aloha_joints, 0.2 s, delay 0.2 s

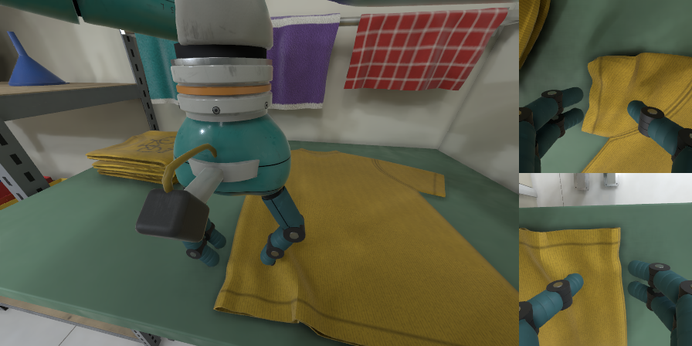R joints 87 22 -76 106 80 -89 10, 318 58 895, 1 -1 -100, -2 100 -1, 43, tips 0 -31 145, 12 30 146, -12 30 147. L joints 87 36 -75 62 -92 84 -15, 575 130 895, 0 0 -100, 53 -85 0, 43, tips 0 30 146, 12 -29 147, -12 -29 147. Torso joints 484. Base. Head 10 30. Camera 197 16 1065, 85 15 -50, 17 -98 0
[1.511, 0.621, -1.308, 1.074, -1.603, 1.458, -0.255, 0.34, 0.000, 0.030, 0.146, 0.012, -0.029, 0.147, -0.012, -0.029, 0.147, 1.521, 0.382, -1.331, 1.855, 1.394, -1.549, 0.175, 0.34, 0.000, -0.031, 0.145, 0.012, 0.030, 0.146, -0.012, 0.030, 0.147, 0.484, 0.000, 0.000, 0.000, 0.176, 0.524]

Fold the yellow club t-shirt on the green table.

[1.508, 0.621, -1.308, 1.078, -1.603, 1.457, -0.253, 0.21, 0.000, 0.021, 0.146, 0.012, -0.020, 0.147, -0.012, -0.020, 0.147, 1.518, 0.382, -1.333, 1.860, 1.392, -1.548, 0.180, 0.18, 0.000, -0.020, 0.145, 0.012, 0.020, 0.146, -0.012, 0.019, 0.146, 0.484, 0.000, 0.000, 0.000, 0.175, 0.524]
